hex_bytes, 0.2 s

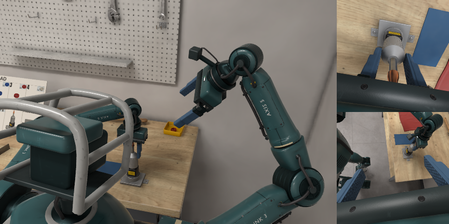R 51 321 653, -60 73 33, 14 -31 94, 110. L -115 676 923, 0 100 0, -97 0 25, 42. Base. Camera 811, 2 46 89, 100 -4 0

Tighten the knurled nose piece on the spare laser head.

8008008008008008000008058018047FB8009E9BA3800800800
